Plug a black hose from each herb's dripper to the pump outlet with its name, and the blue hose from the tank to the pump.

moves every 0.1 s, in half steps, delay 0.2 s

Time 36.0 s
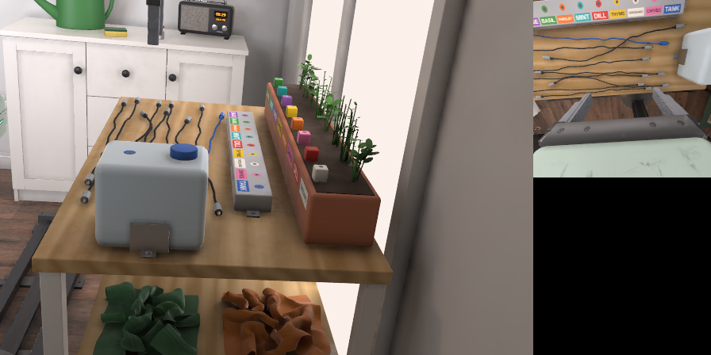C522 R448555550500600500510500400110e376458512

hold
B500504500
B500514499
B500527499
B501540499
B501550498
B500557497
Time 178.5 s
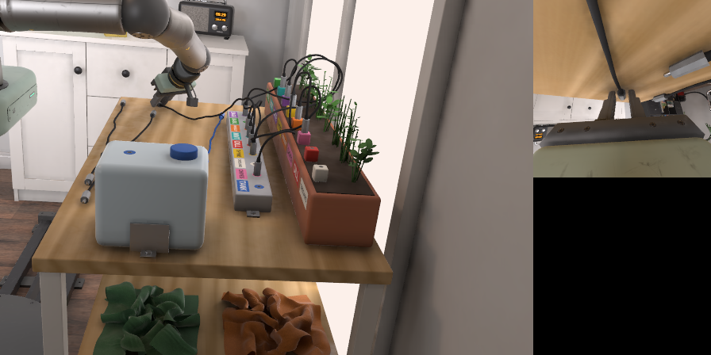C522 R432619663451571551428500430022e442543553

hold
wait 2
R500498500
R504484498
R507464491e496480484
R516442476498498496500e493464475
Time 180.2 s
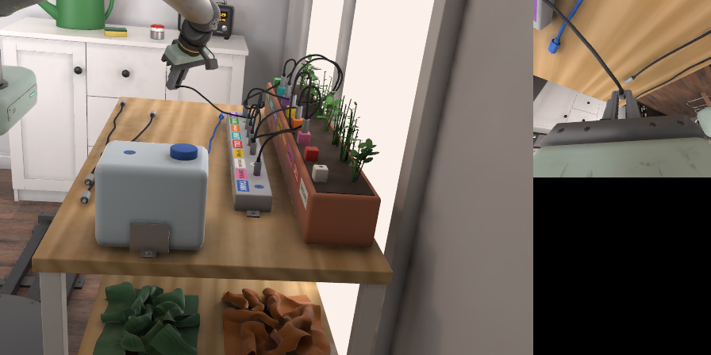C522 R449596625470589535437509423012e428512527

R539474404486492477500e456458458
R539476404488494477500e452458461
R538476402488494479500e452462461
R538476402488492479500e450466463
R539476404488492477500e450468467
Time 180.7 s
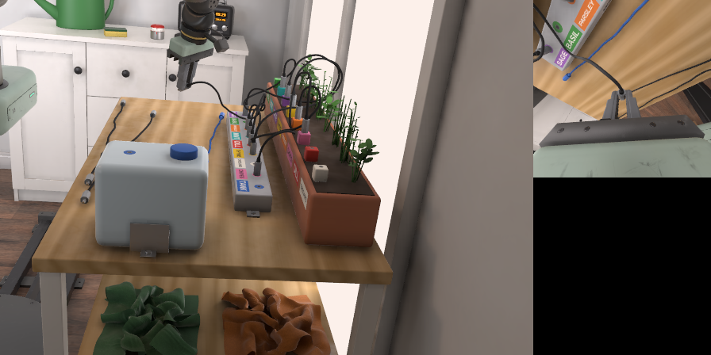C522 R461589595489597521445512417012e415501515

R537476404488492477500e450472467
R537474404488492477500e451474469
R538476402488494477500e451476471
R537476402488494479500e451480473
R537476404488492479500e453484474
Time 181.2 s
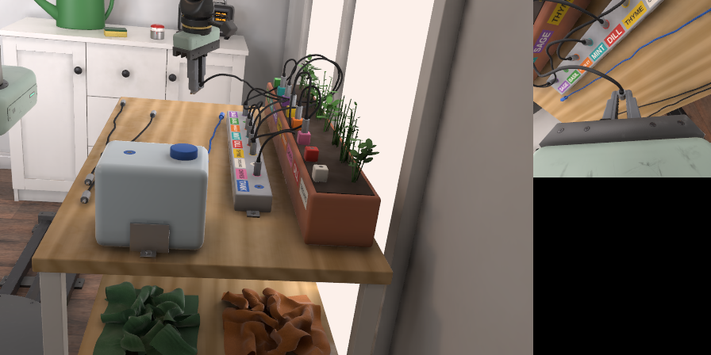C522 R470583571507599511453513413012e402493506

R537476404488492477500e453486474
R537478404488494477500e455490474
R537478404488494477500e457492476
R537476404488492477500e459496476
R537476402488492477500e461500476
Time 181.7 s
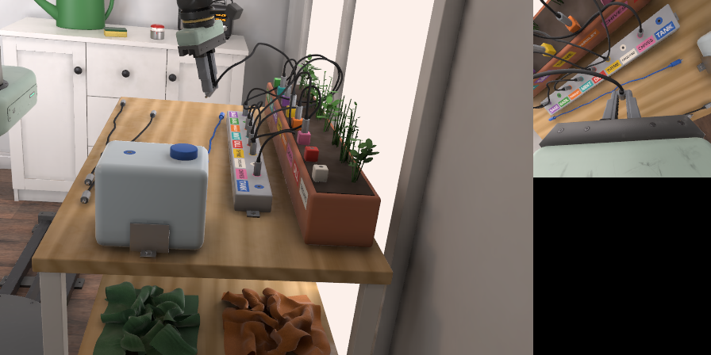C522 R480576544527596501462512408012e389490499

R539478404488494477500e466504477
R541480407488494479500e474508478
R552486418488494479500e492516481
R568492433490494477500
R582500460490492479500
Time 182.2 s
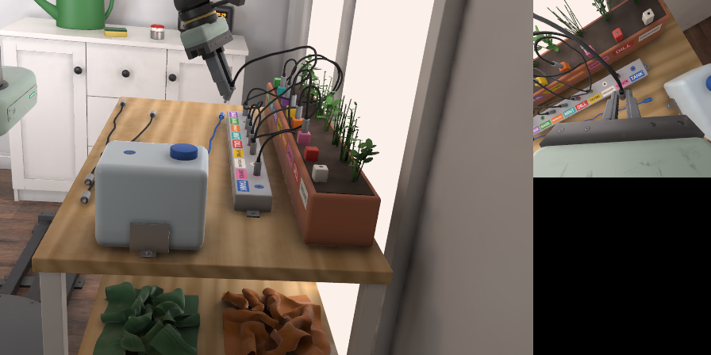C522 R490570518546588493471508405012e382492493

R591506485488492479500
R593514503488494479500e560530514
R590518513490494481500e562536514
R580528514492496483500e560538516
R569536511495496486500e554540515
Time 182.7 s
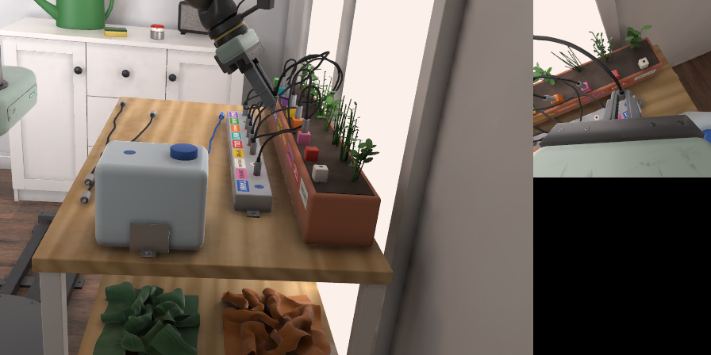C522 R513572510563577488478502402012e395501494

R553540505497498492500e543540510
R534542503498500496500e533536505
R520534502e522528502
R512520501e512514503
R504508500
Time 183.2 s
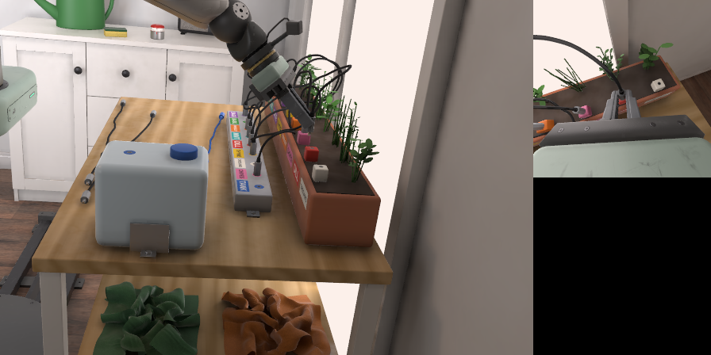C522 R528582512569571486481500402012e406511496

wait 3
R500500500
hold
hold
R502504500500500498500
R502508502
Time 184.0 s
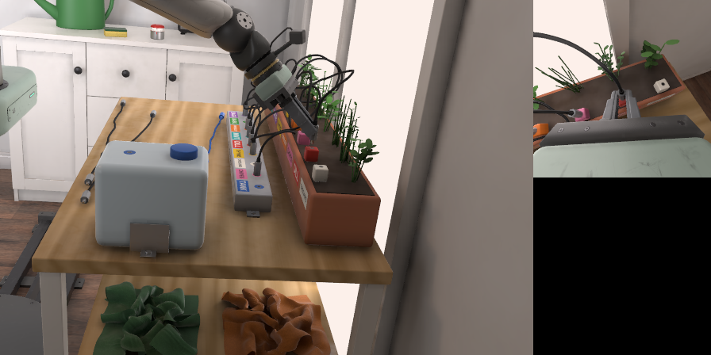C522 R529584512569571486481500402012e406511497

R500512502500500498500
R500512500
R500514498
R500516500
R500526500500500504500
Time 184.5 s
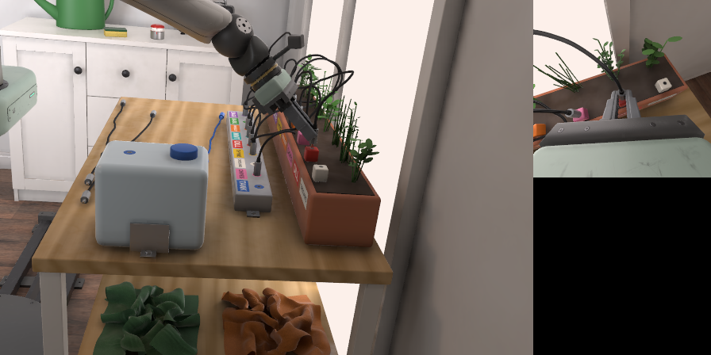C522 R529586512570570486481500402012e407512496

R500536500501500506500
R500542500501500508500
R500550500503500510500
R500554500
R500548500503500510500
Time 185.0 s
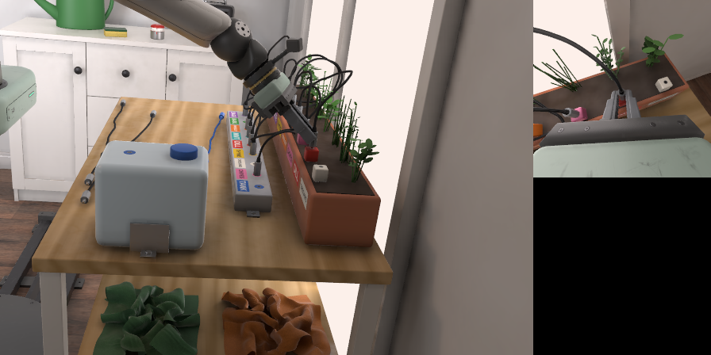C522 R529588512570570486481499402013e408513497

R500538500503500508500
R500524500501500506500
R500512500500500504500e500508496
R500502500500500502500
R500498500
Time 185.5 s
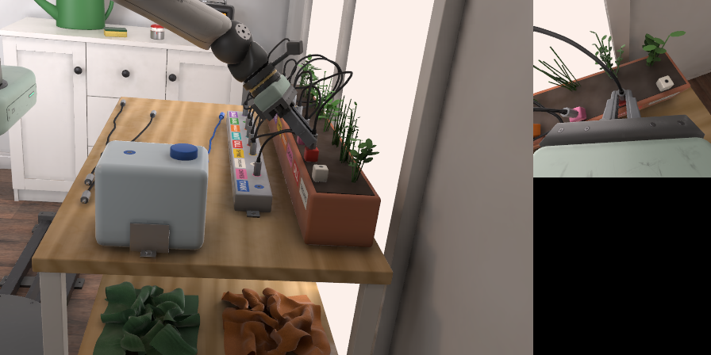C522 R529588512571569486481499402012e408513496

R500496500500500500500
hold
hold
R500496500500500500510
hold
hold
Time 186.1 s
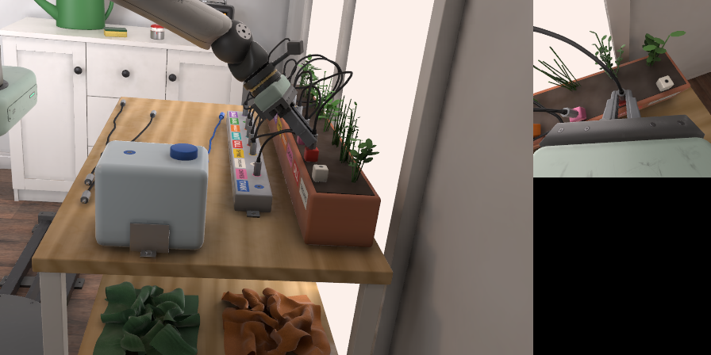C522 R529588512570570486481499402012e407513496

hold
R498500500
R486488501
R470474503
R444462504504502502500
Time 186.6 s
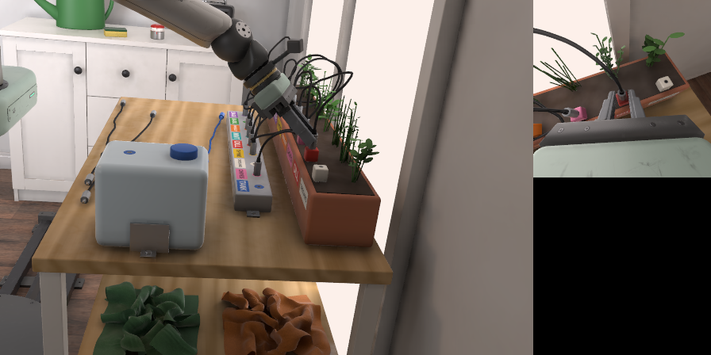C522 R528586512570570486481499402022e406512496

R422456500509506507500
R405462493515512513500e428444485
R399474494520518518500e428454485
R399488514524520522500e439460492
R406496542526520524500e456466500
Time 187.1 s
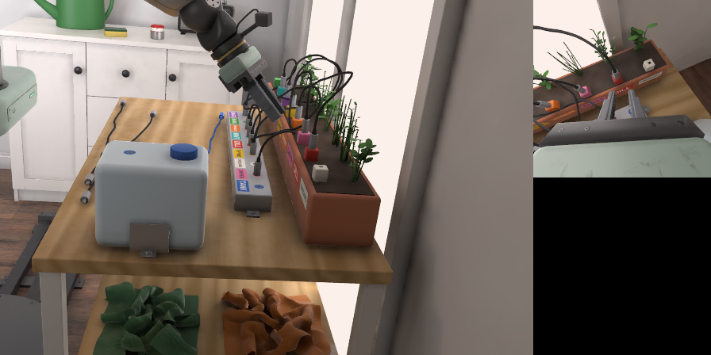C522 R507577511563576487472507404022e390498493

R422508568526520524500e481476508
R438516585524520524500e501486514
R447520594524520524500e514492515
R447520596526520524500e517496512
R447520594526520522500e517498512
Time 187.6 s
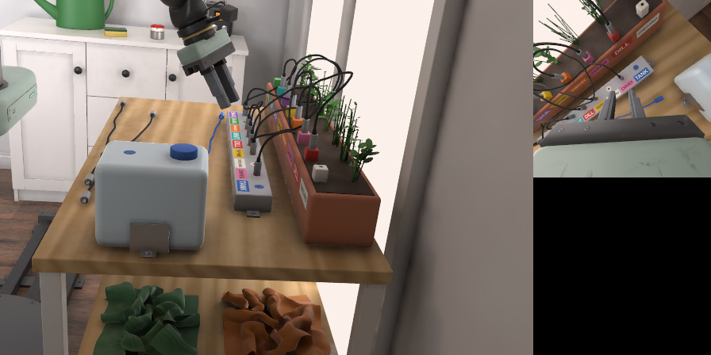C522 R486578530545589497451521415022e385491495

R449520593526520522500e519502510
R447520596526518522500e521504510
R447520594524518522500e523506510
R449518591524520522500e525510508
R449518591526520524500e525512508
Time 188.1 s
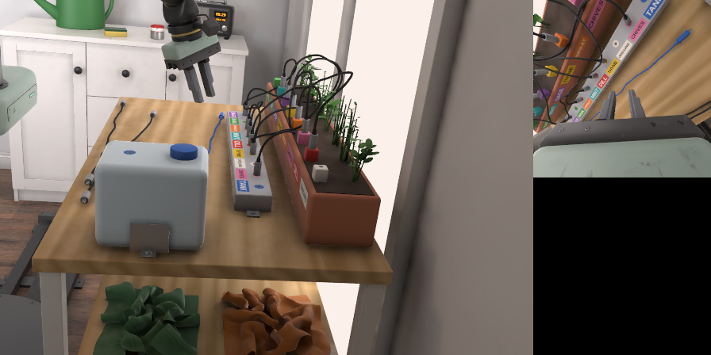C522 R472584556527596513432528432022e390491499

R449518591526520524500e527514507
R449520593524520522500e529516507
R451520593524520522500e531518509
R449518591526518522500e529518509
R449518591526518522500e531520511
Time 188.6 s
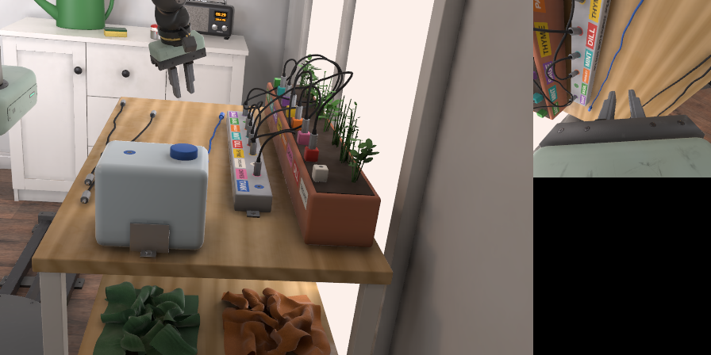C522 R458589581511594531415525454022e398495502

R449518591524520522500e533520513
R451518591524520522500e536520517
R451518591526520522500e538520520
R449520591526520520500e539520526
R451524589524520520500
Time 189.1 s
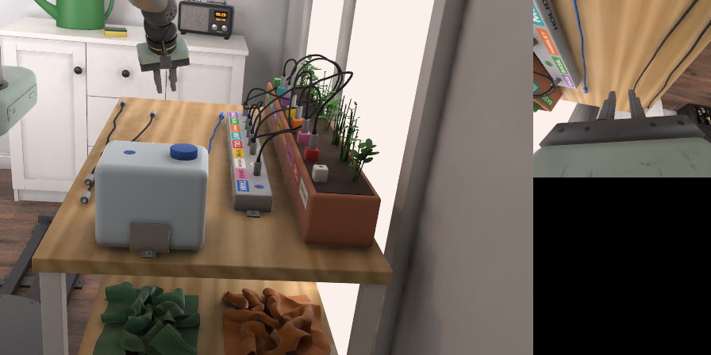C522 R445594607501585552404515476022e408499506

R458538581524518520500
R467554568522516520500
R480562546517512514500
R491562527511508507500
R497544512
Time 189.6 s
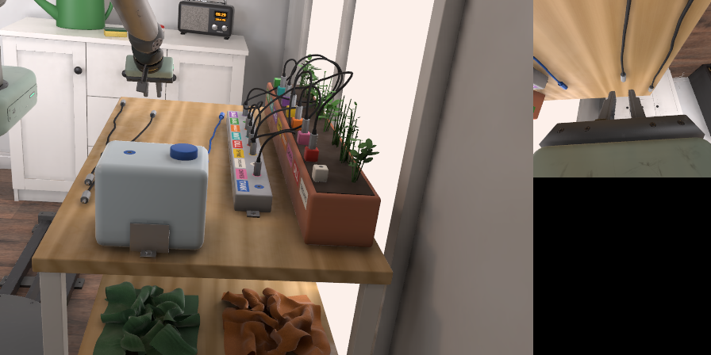C522 R435606627496572569400501494022e421508517

R501526506
hold
hold
hold
R500500500
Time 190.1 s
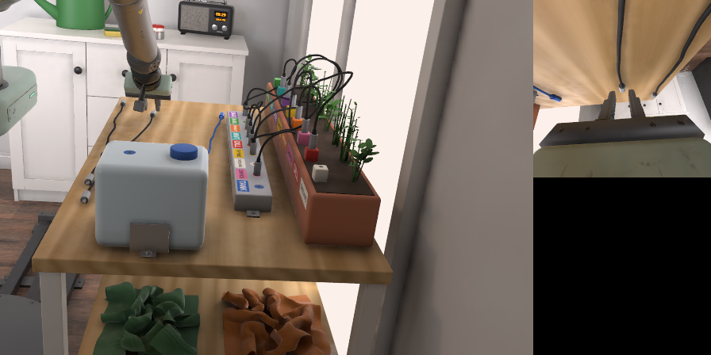C522 R434613629497571570400500495022e425511520

hold
hold
R499506512
R499512526500502502500
R498520536
R498526536
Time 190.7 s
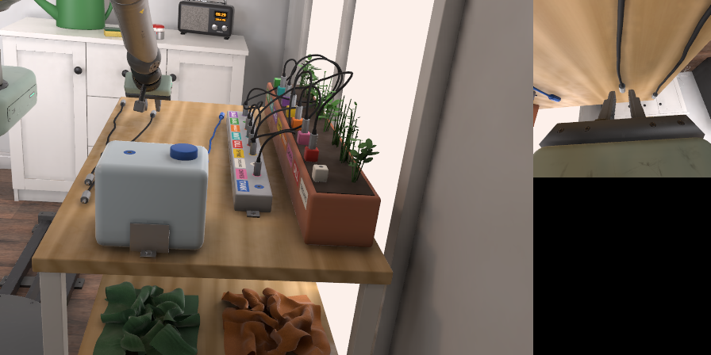C522 R434614632497571570400500496022e427511524

R499524528
R499520514
R498512504
R500504502
hold
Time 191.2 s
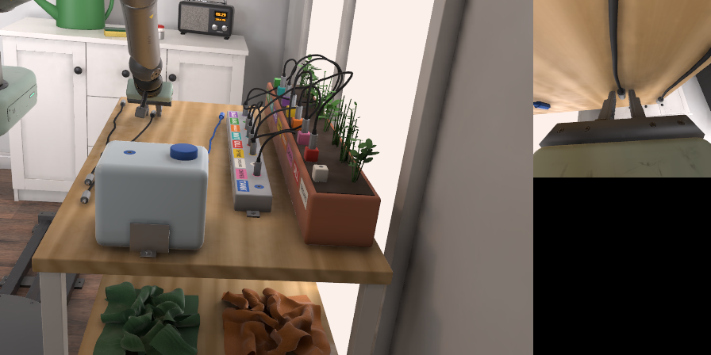C522 R434620637497571570400499496022e431512534

hold
R500500500500500500478
hold
hold
hold
R500498500
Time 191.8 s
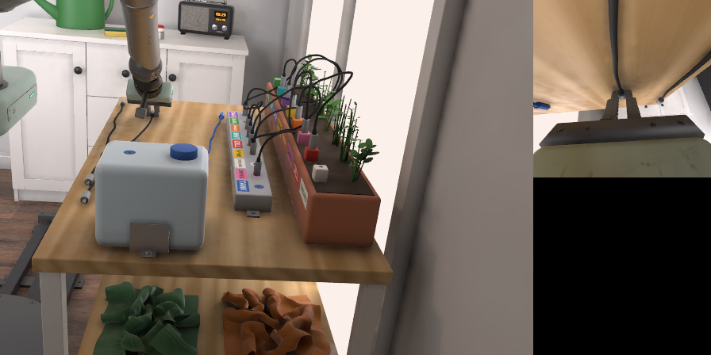C522 R434620638497571570400500496012e431512534

R500482496
R503466490500498498500
R508454483493490491500
R514450481488482481500
R520454480484478477500e471454491
R526464479484478477500e477466492
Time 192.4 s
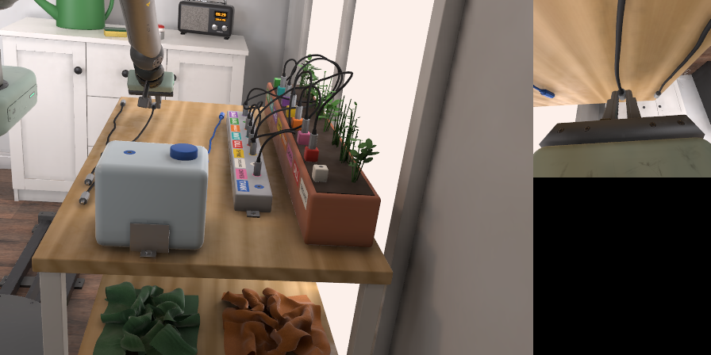C522 R436610634498575567401507489012e426504530

R534472479484478476500e481474494
R534476481484476476500e484476500
R538482478482476476500e488482503
R538486478482476476500
R540488480484476476500
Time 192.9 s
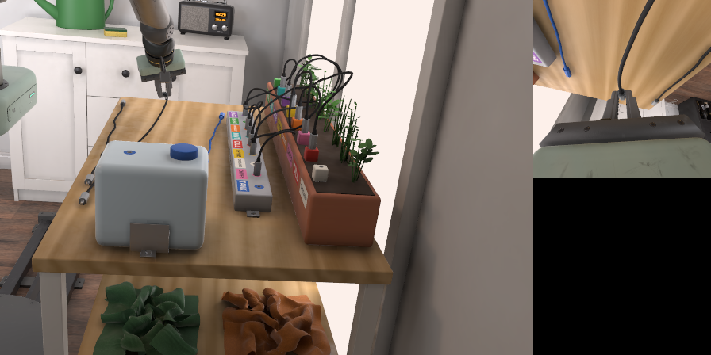C522 R445602628503585552411526462012e421497529

R538488480484476476500
R538488480484478476500
R538488480482478476500
R538488480482476476500
R538488480484476476500
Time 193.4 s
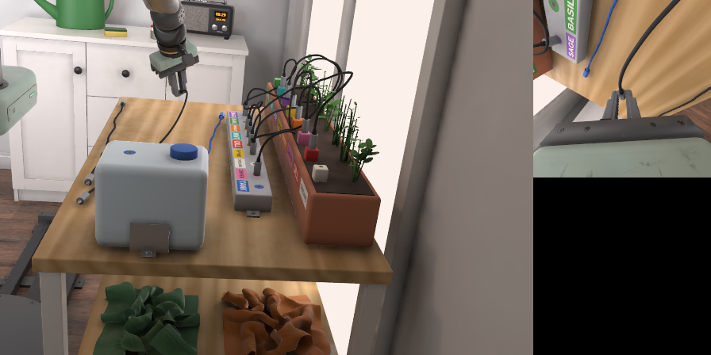C522 R455599623512591540427536442012e418492532

R536488480484478476500e491486511
R536488480484478476500e491484513
R536488480484476476500e489482515
R536490480482476476500e490482517
R536490480482478476500e490484517
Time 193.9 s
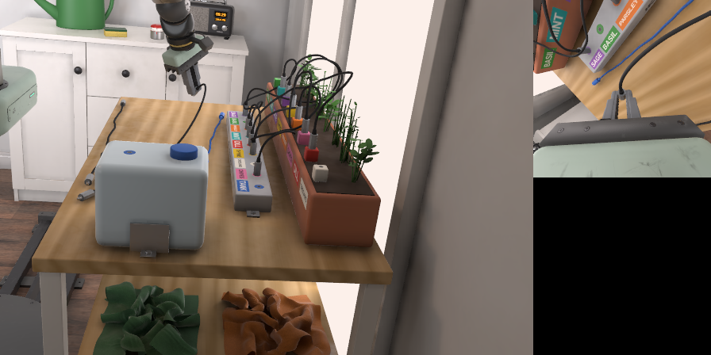C522 R465596617525592530452539421012e416488536

R534490483484478476500
R537492484484476476500
R539494486484476476500
R539498490482476476500
R540500494482478476500
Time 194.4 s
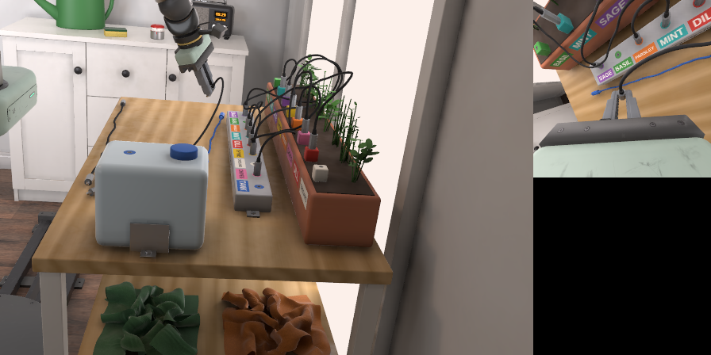C522 R475594612540589522480533408012e414484541

R540504500484478476500
R540508502484476476500
R538510502484476476500
R537512504484476476500
R535516507484478476500
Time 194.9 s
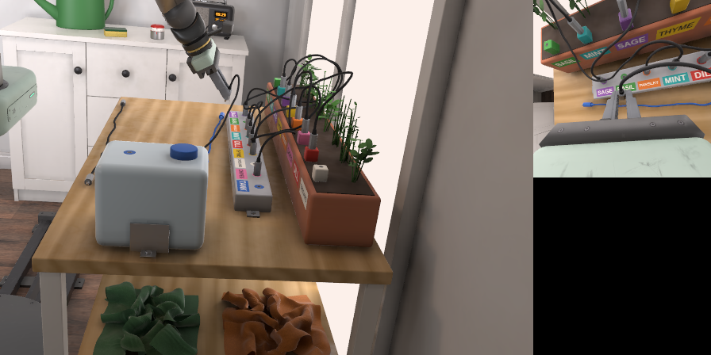C522 R486595612555581519507518402012e417486545

R535522507484478476500
R533530507486482479500
R529534509490486485500
R521528508495492492500
R512520503
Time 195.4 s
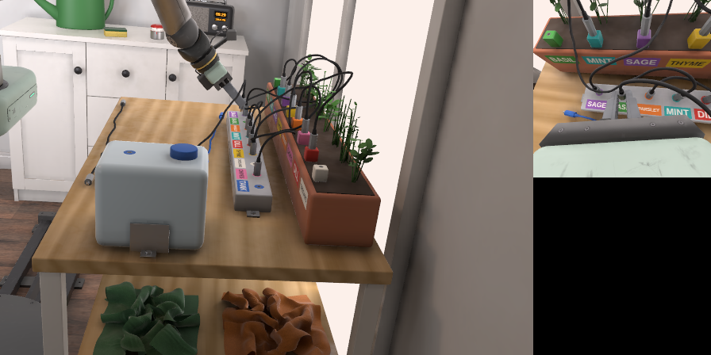C522 R495602614567572520527501404012e425497545

hold
R502502500
hold
hold
hold
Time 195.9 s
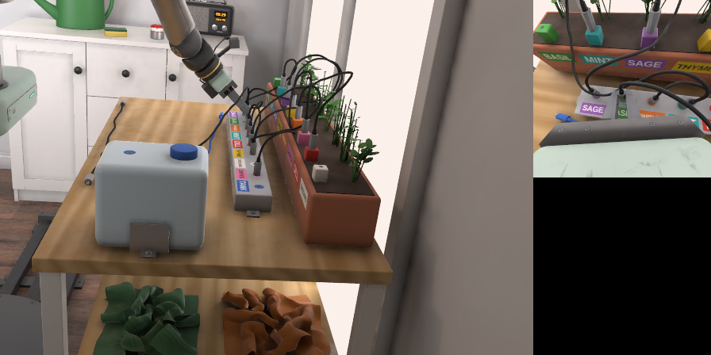C522 R497605614567571520528500404012e427500545

R500502500500500498500
R502506500500500496500
R502510500500500496500
R500512500
R500514500
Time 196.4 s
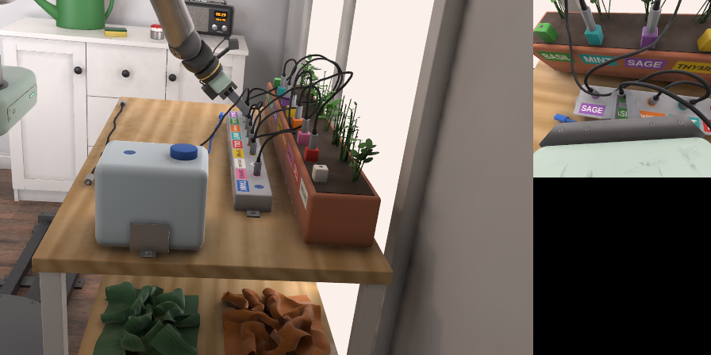C522 R497606614569570520528500404012e428501545

R500516500
R500524500498500504500
R500532500
R498540500497500508500
R498546498497500510500
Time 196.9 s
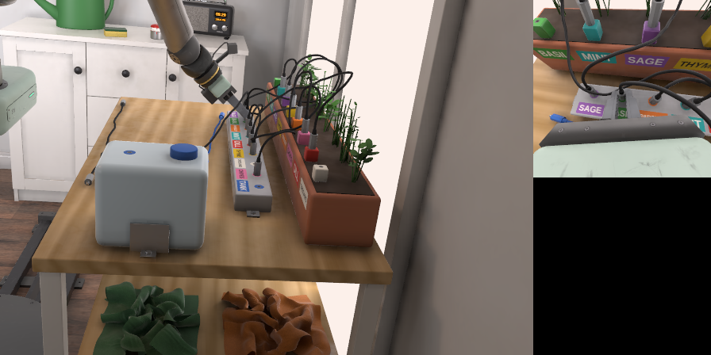C522 R497608614570569520528499404012e430504545

R498548498
R498546498497500510500
R498536498497500510500
R498522498499500506500
R498510498498500504500
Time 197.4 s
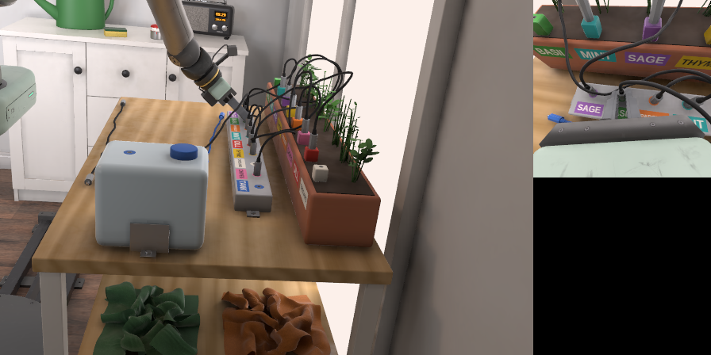C522 R497609614569569520528499404012e430505545

R498500500500500502500
R498496500
hold
R498494500
hold
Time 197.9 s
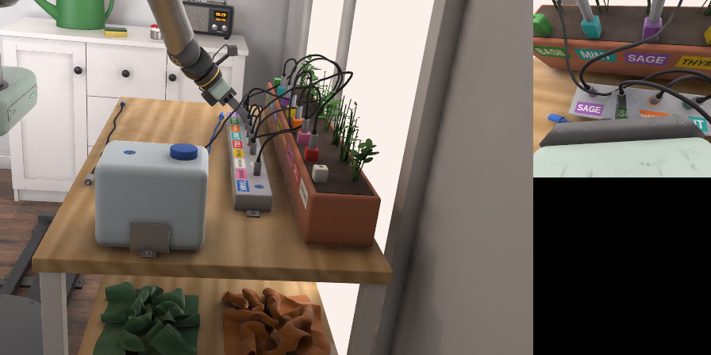C522 R497609614569570520528499404012e430505544

hold
R498494498500500500510
hold
hold
hold
R494496499
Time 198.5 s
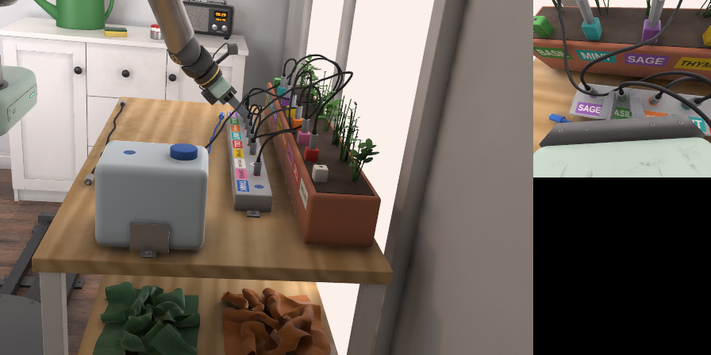C522 R497608614569570520528499404022e429504544

R481482494
R463462492498500502500
R443444492495498509500
R435438490488494517500
R438444486482492524500
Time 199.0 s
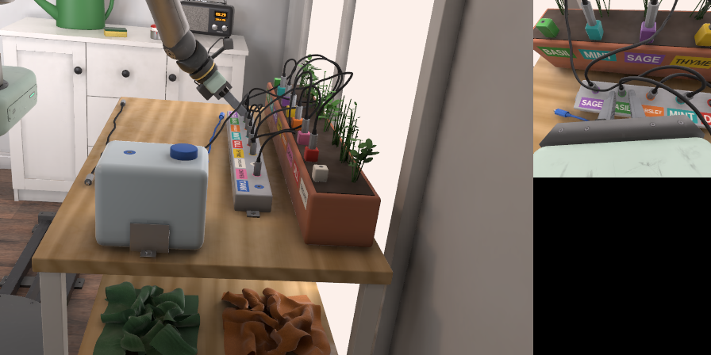C522 R491602613568571519529499404022e423494544

R444454477482492526500
R449472455481490528500
R457488432479490530500
R464502419479490532500
R465510415479490532500e499510432
